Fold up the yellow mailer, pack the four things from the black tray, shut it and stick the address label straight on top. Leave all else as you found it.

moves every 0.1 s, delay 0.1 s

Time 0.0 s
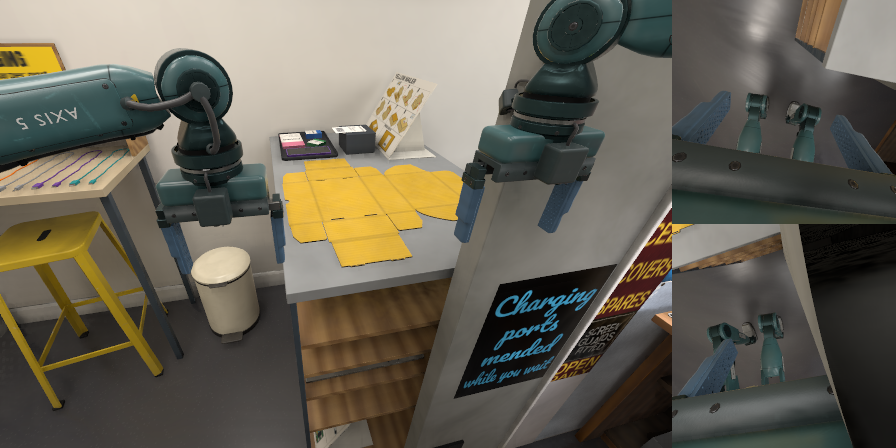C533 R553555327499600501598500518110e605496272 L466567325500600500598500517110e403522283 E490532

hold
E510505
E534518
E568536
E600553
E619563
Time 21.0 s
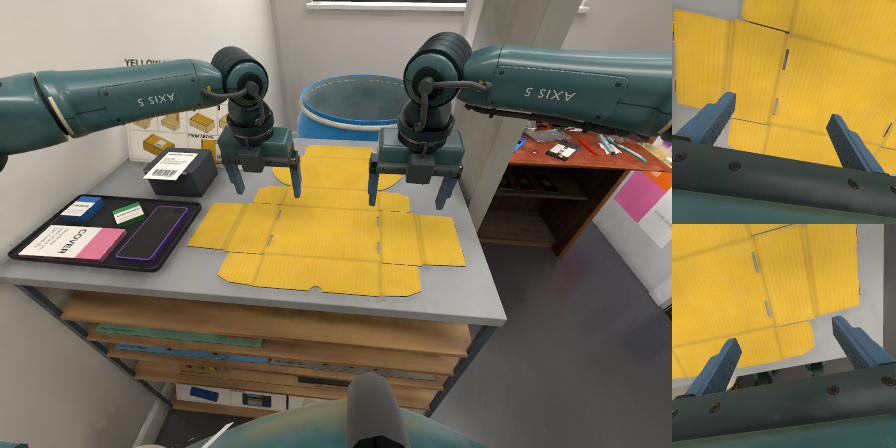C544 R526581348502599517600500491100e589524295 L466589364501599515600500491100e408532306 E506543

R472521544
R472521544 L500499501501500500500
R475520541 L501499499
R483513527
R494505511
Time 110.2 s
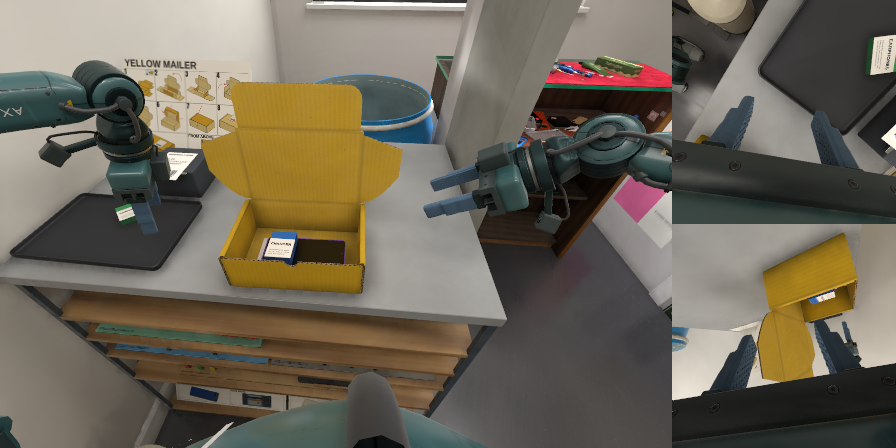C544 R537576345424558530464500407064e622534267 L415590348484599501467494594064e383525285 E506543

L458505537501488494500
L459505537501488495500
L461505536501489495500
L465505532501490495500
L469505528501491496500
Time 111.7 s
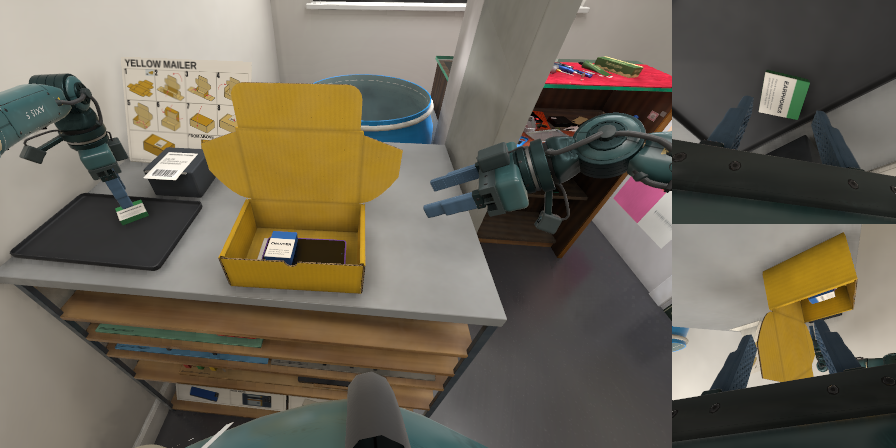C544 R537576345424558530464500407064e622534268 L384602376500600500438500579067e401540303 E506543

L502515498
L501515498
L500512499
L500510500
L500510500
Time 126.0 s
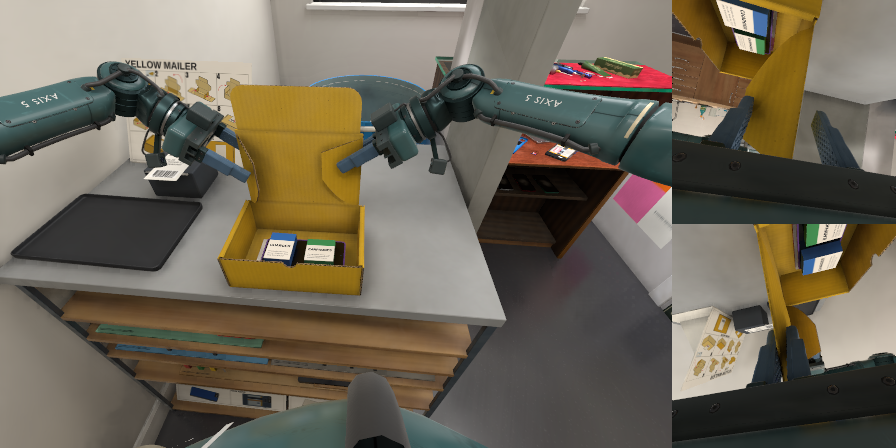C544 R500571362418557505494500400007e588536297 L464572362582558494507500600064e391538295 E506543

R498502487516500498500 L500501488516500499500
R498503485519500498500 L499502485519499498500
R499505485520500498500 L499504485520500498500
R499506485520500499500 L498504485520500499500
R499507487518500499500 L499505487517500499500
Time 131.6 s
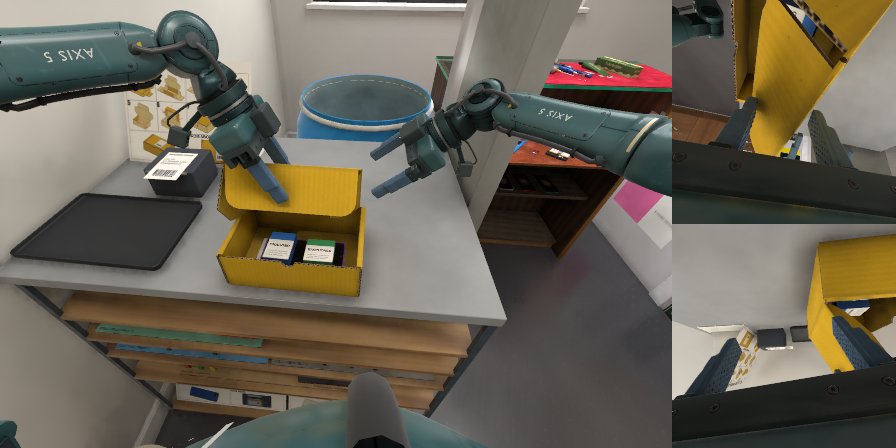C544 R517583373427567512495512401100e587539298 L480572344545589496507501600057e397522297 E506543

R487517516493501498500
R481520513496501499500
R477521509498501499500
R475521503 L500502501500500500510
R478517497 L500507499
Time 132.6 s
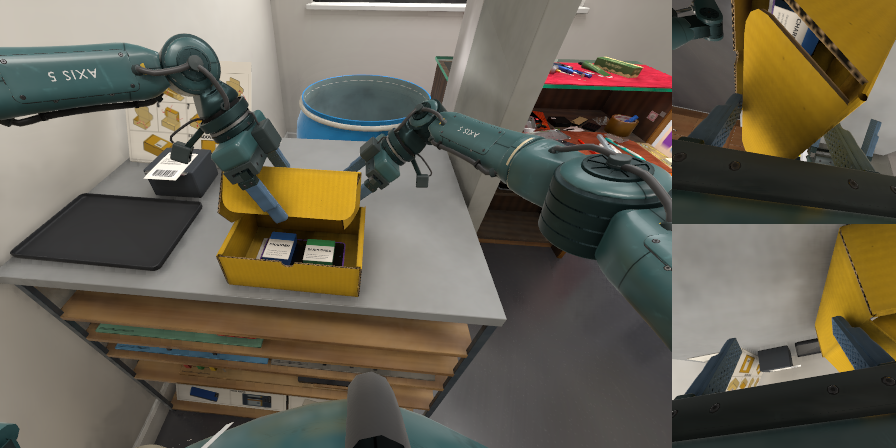C544 R502596378430571505493500400100e563548304 L480577342545589498507499600087e396524297 E506543

L499527501
R500501501 L500522501498500499514
L500517500
L500516500
L499515497497501501500
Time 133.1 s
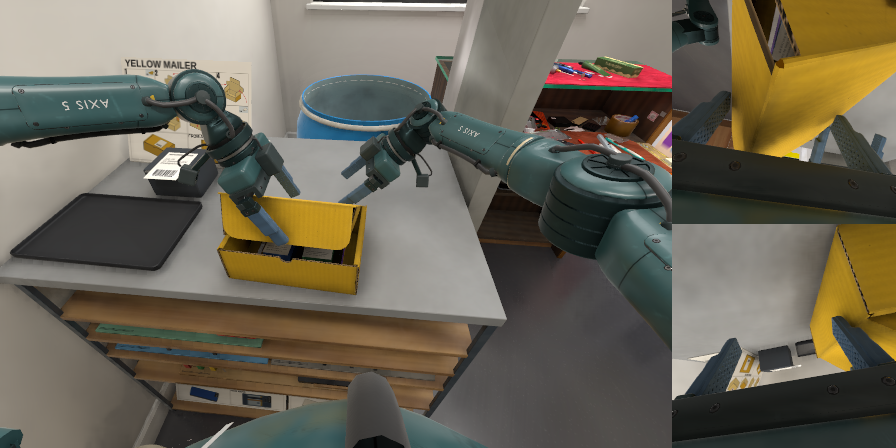C544 R502596378430571505493500400099e563548304 L480585342546589499506498600110e395527297 E506543

L499514495496500501500
L499513495495500501500
L499514493494500501500
L499515490492500501500
L498517488491500502500
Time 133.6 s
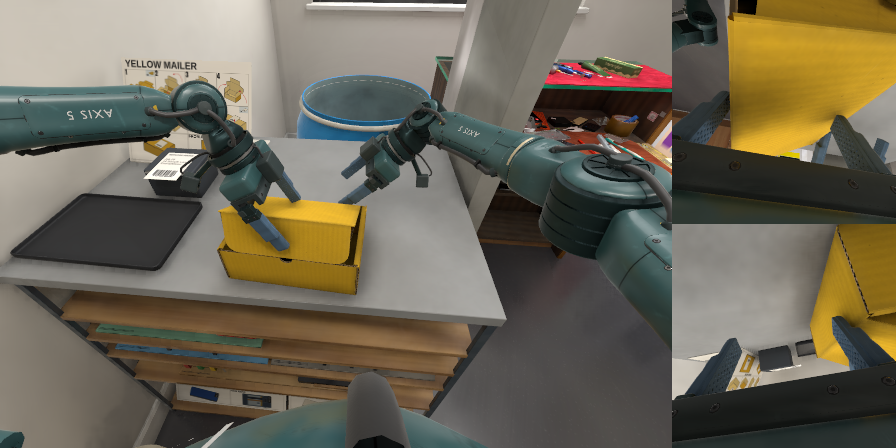C544 R502596378430571505493500400100e563548304 L480588342546589499507498600110e395529297 E506543

L498518487490501502500
L498518489
hold
hold
hold
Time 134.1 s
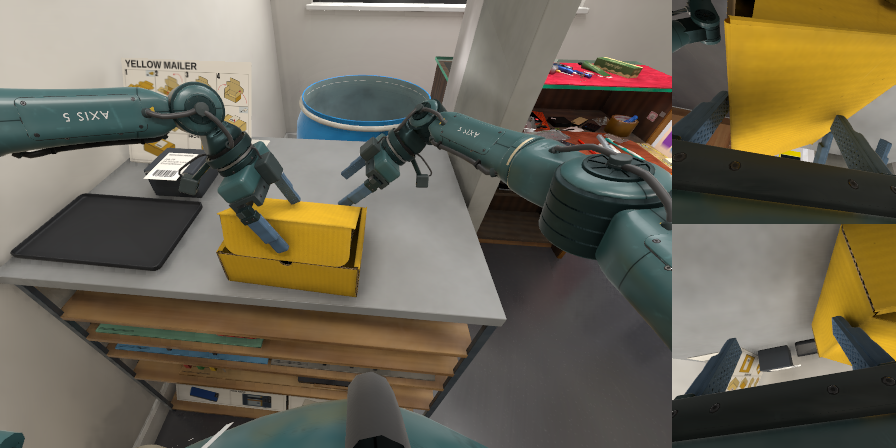C544 R502596378430571505493500400100e563548304 L480588341547588498507499600110e394529297 E506543

hold
hold
R501500500
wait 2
R499501501
hold
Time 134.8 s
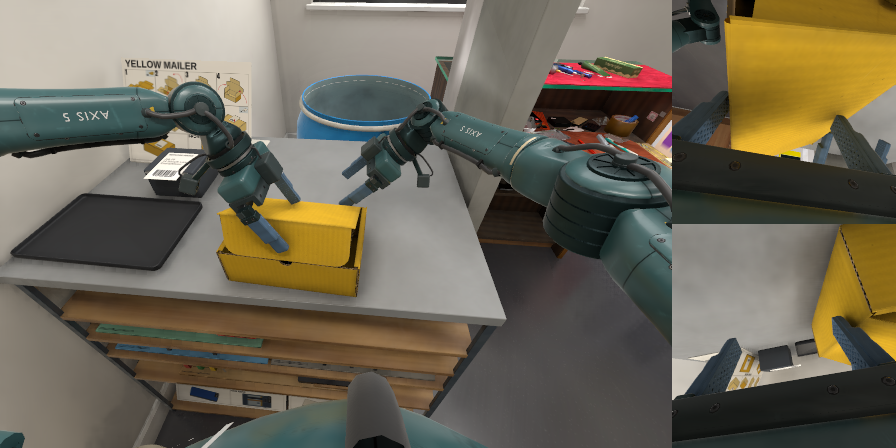C544 R502596378430571505493500400100e564547304 L480588341547588498507499600110e394529297 E506543

L498517492
L498513494493503503500
L497509496495506502500
L497505498497507502500
L498502500499506501491
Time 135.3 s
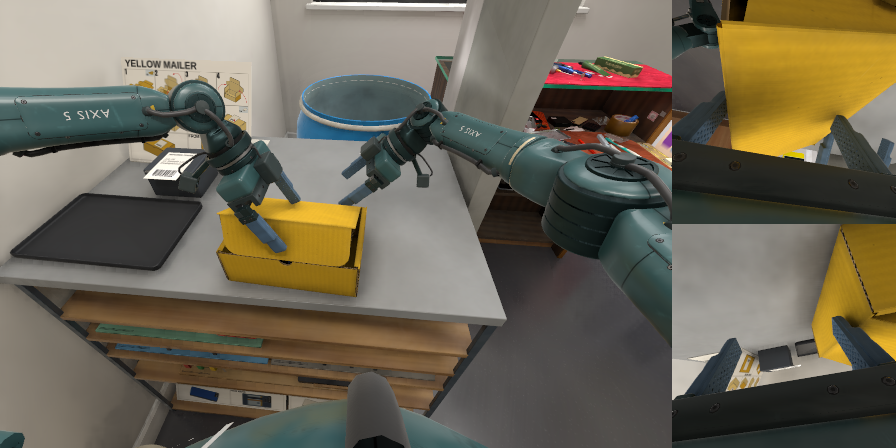C544 R502596378430571505493500400100e563547304 L479587340546589496511499599110e394529297 E506543

L499501502502504501500e502497501
L500501503504502500489
L500501503505501499500
L500502503505501499495
L500503501
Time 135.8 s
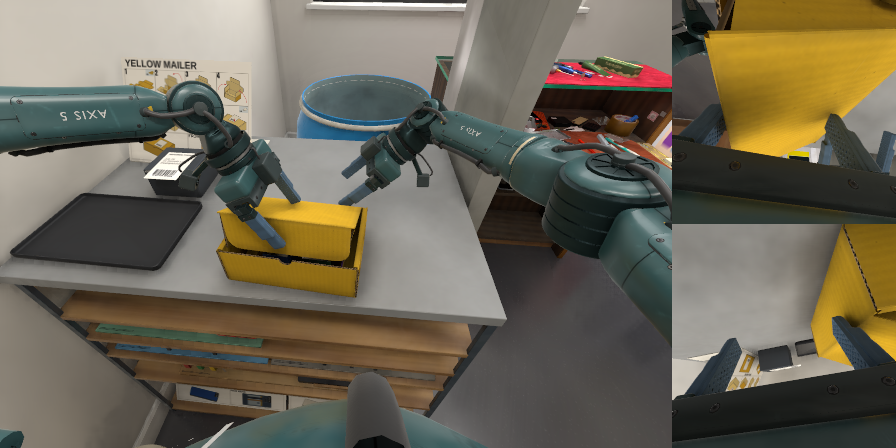C544 R502596378430571505493500400100e563547304 L479587341546589500515492599095e394528297 E506543

L499504498502500500495
L499505498502500500500
L499505497502500500495
L499505496
L499505495
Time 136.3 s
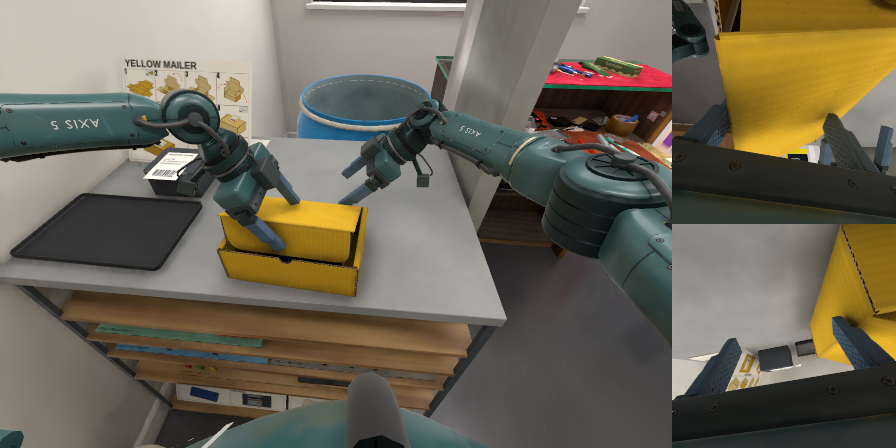C544 R502596378430571505493500400100e564547304 L479588341547588506515486598091e392528295 E506543

L499506494
L498506493496500501507
hold
hold
hold
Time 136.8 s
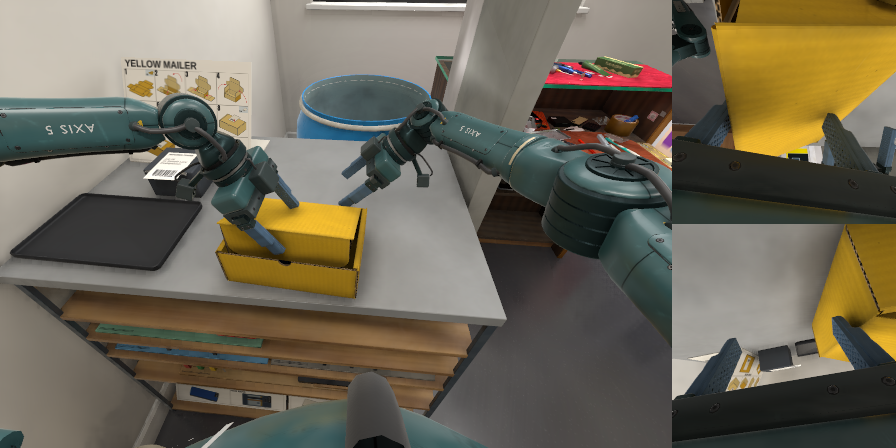C544 R502596378430571505493500400100e563547304 L479589339547588505515486598090e391529294 E506543

hold
hold
R502485498502504500460 L499504497497500501510
R505470496504508499460 L499504495496500501504
R503464487504508499460e544466491 L499504495495500501506
R492471474502504500463e533466490 L498504495494501501500
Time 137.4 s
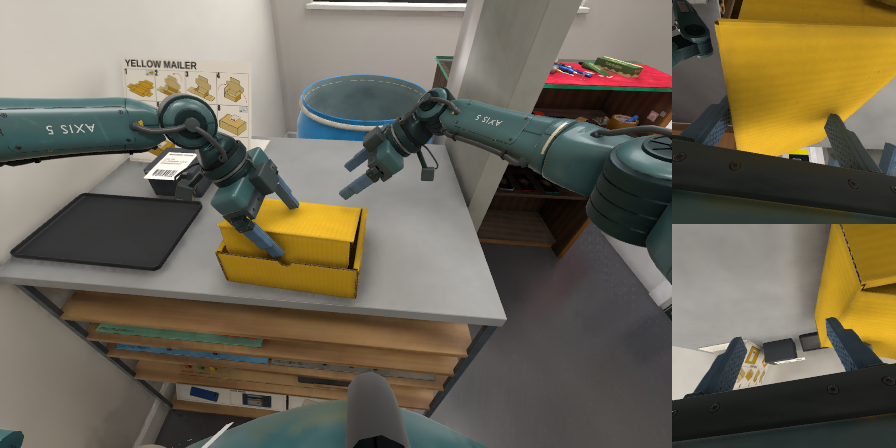C544 R503588377431571513486504401083e572542303 L479589339547588504515488598095e391529294 E506543

R483475463e528470488 L498504496495501501500
R482479458e522472488
R483482454
R486486452
R488491453
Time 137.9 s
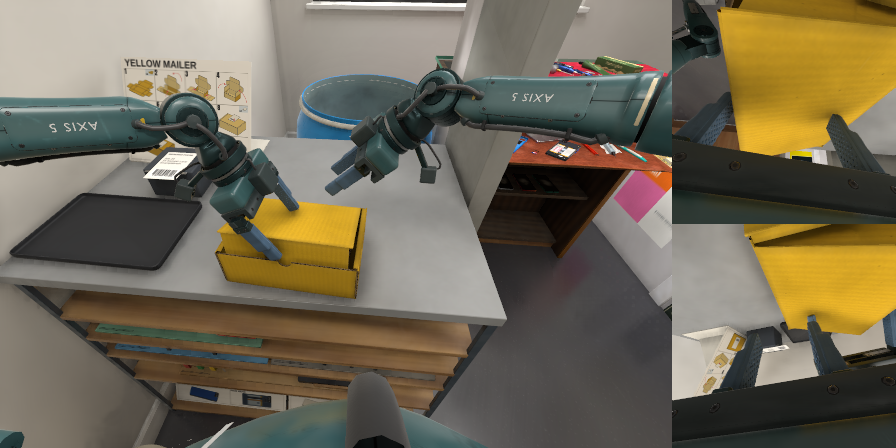C544 R496576356431571515484505402050e586526297 L478589338546589500516492598101e392529295 E506543

R490496457
R492506468 L499499497
R496519481 L499493494
R498526491 L497483492499500500460
R499524495 L494474492499500500460
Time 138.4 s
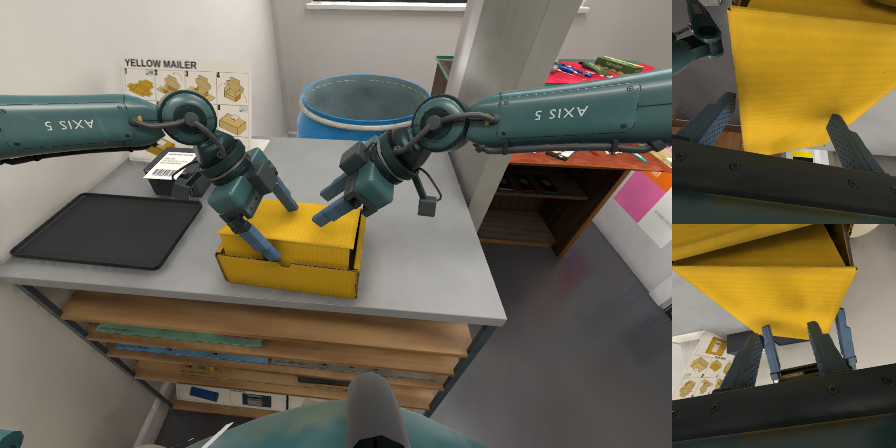C544 R492579340431571515484505401050e591519292 L478588336546589499516493598100e391529294 E506543

R499520496 L487470494499499499460e489490487
R500519496 L479470498498498498460e486493484
R500517497 L471476505495493495460e482501481
R500513498 L468486510490486490460e480509479
R500510499 L467495513487481486466
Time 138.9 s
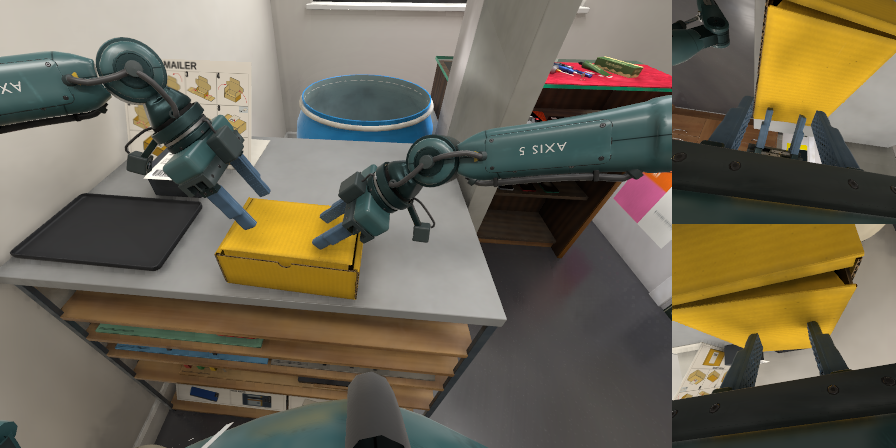C544 R492590338431570515484505401050e590524294 L466574336553585498506499600055e383527285 E506543

R500509499 L468500514485479484500
R500508499 L469502515485479484500
R500509499 L470503516486479485500
R500508500 L469502516486479485500
L469502517485478484500
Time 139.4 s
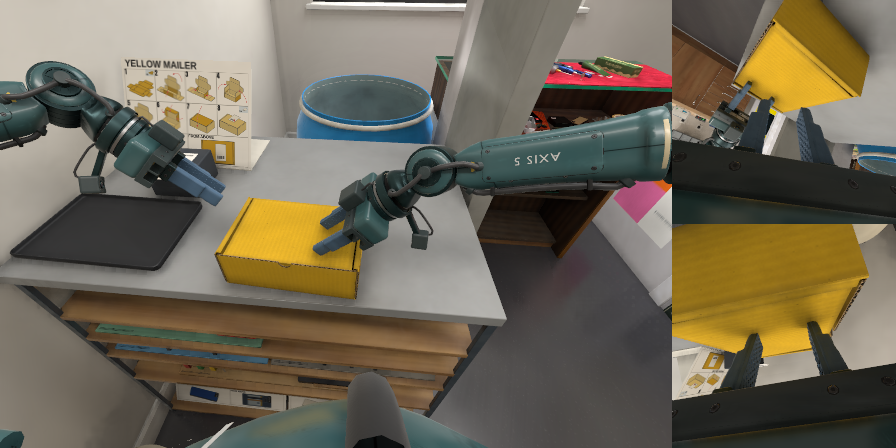C544 R492592338430570515484505401050e590525295 L452574343573569501475525594030e376534277 E506543

L468503517485478484500
R500508500 L468503517486479485500
L468503518486479485500
L468503519486478485500
L467503519485478484500
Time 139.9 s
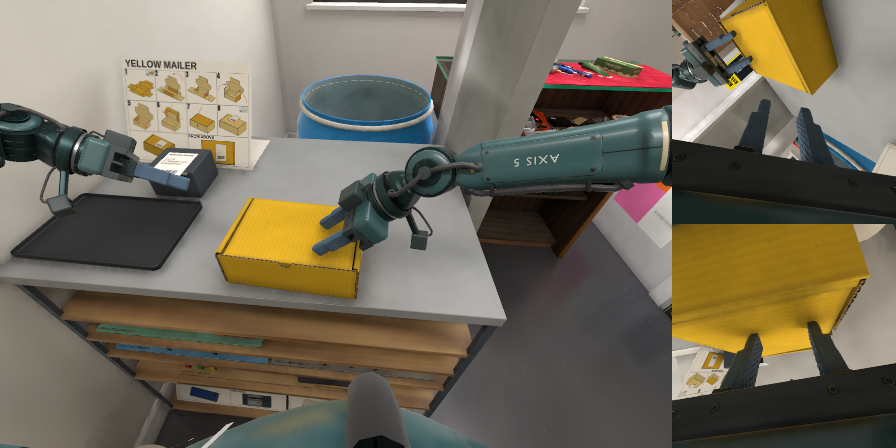C544 R492592338430570515484505401050e590526295 L433575353587546519454560565030e371540269 E506543

L466502518486479484500
L466502518486479485500
L466503519486479485500
L466504519485479485500e497501495
L465504519485478485500e498500495
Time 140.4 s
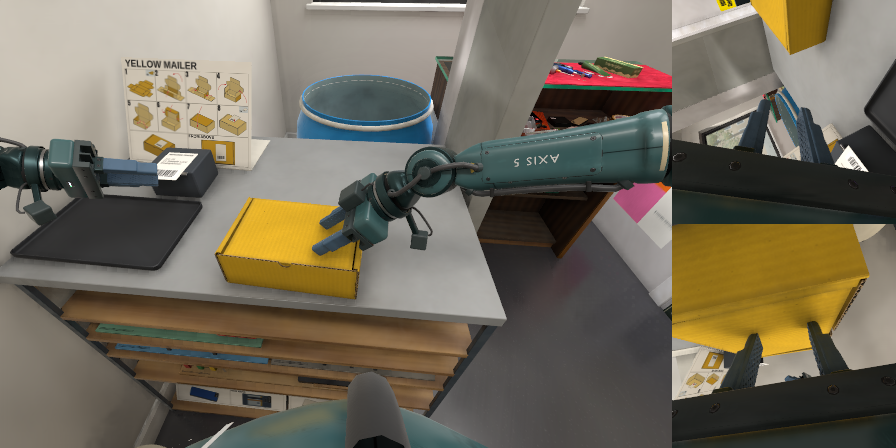C544 R492592338430569515484505401050e590526295 L416576362586529542457586528030e370543265 E506543

L465503519486478485500e498501495
L464505518486478484500e498502495
L464505518486479484500
L463505519485479485500
L472504515489483488500
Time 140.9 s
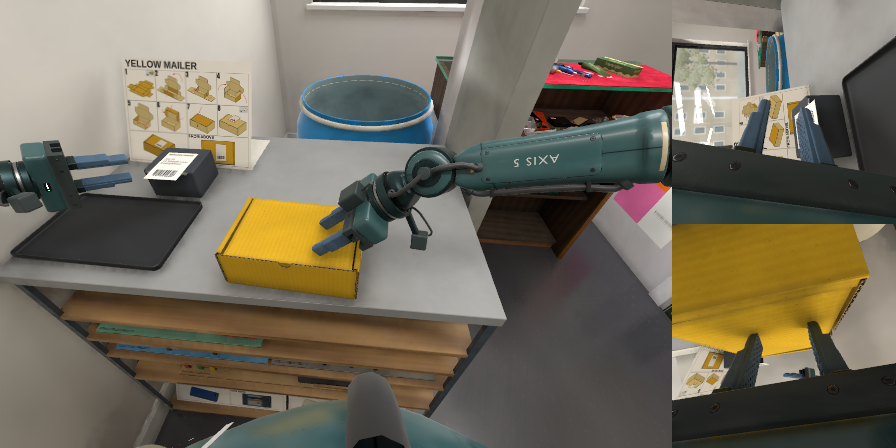C544 R492592338430569515484505401050e590526295 L399578370573521564477597494030e369543264 E506543

L486502508494491494500
hold
hold
hold
hold
R502498500500501498460 L503516510502500499497
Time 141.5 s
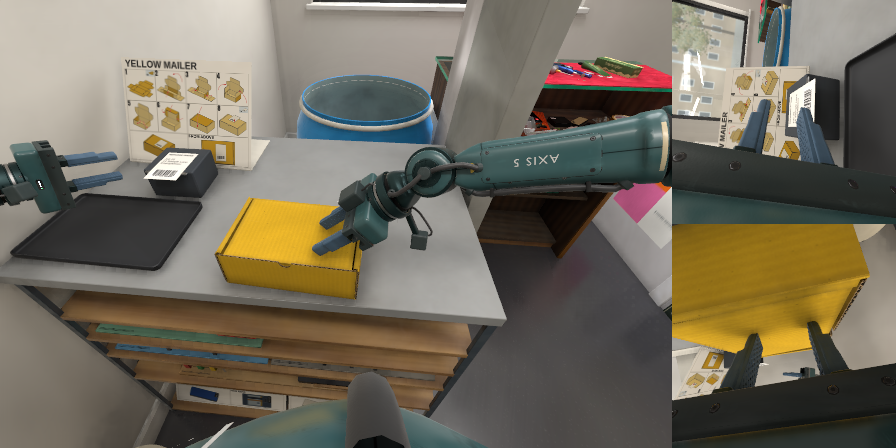C544 R492592338430569515484505401050e590526295 L393579373567521571486598484030e369544263 E506543

R504488500500501498460 L505530518504501497500
R507480504500504500460 L507534521503501497500
R511478507500508502460 L507525518503500498500
R516480510499513504500 L510516516502500499500
R519483512499516505500 L512511515501500499500
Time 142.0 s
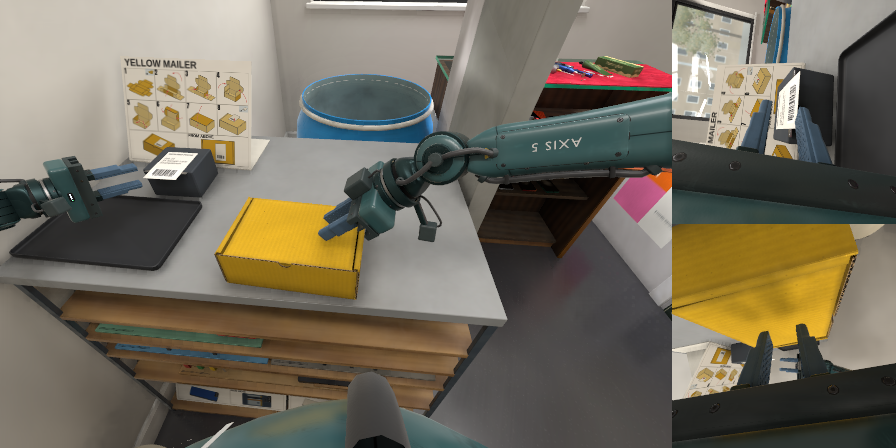C544 R495585340431569520476504403018e593518291 L396591381569515571490599489027e376551276 E506543

R521483514499517505500 L513507515
R519485513499516505500 L512505513
R512490509499511503500 L507503508
L502501503
R500500500500500500500
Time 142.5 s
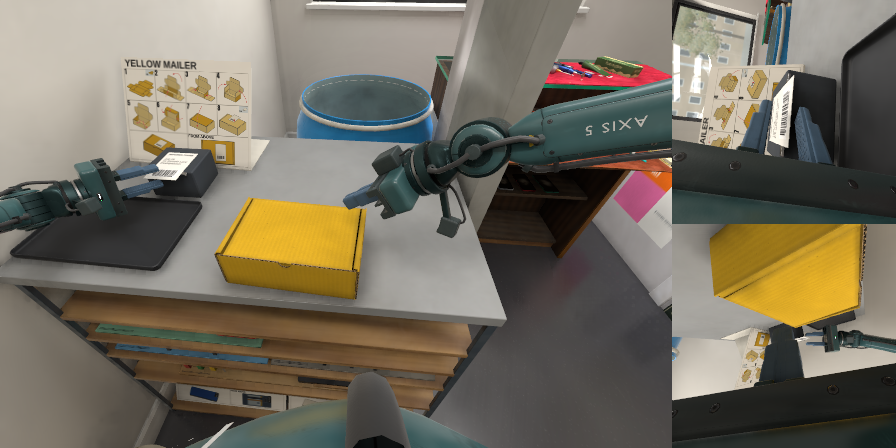C544 R504578345432564536453500412000e596510286 L401594387569514571490599490027e380554281 E506543

L500500500500500500473
hold
hold
hold
hold
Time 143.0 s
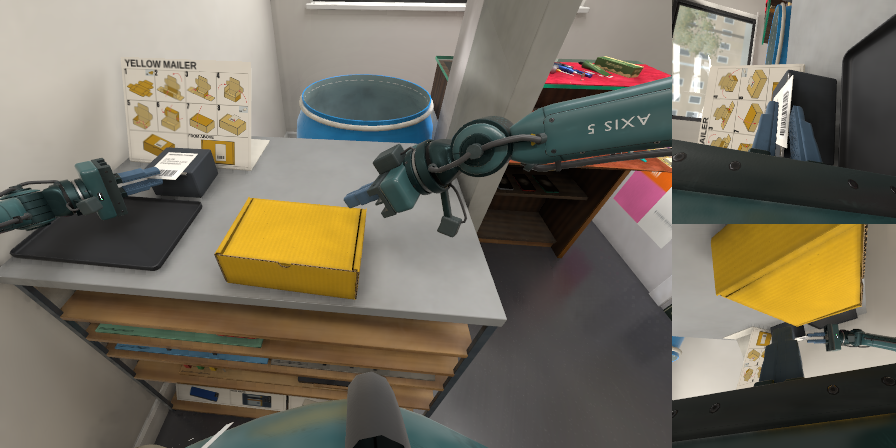C544 R504578345432564536453500412000e596510286 L401594387569514571490599490010e380554281 E506543

hold
hold
hold
hold
hold
hold
